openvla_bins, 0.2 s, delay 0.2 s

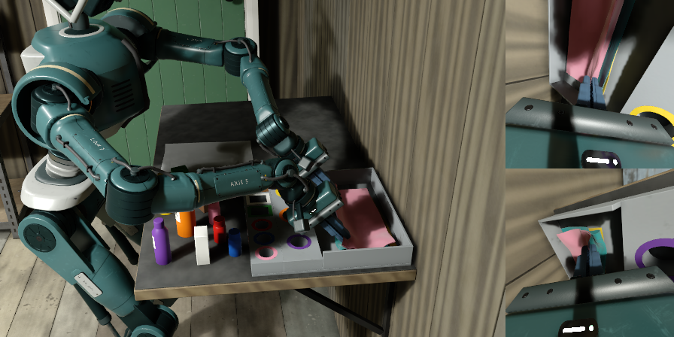R 190 140 1238, 67 62 42, -74 60 30, 2. L 184 44 1401, 67 62 41, -74 61 28, 2. Base. Camera 1608, -3 -87 -50

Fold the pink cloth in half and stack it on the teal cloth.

127 129 129 128 128 128 0 127 129 129 128 128 128 0 128 128 128
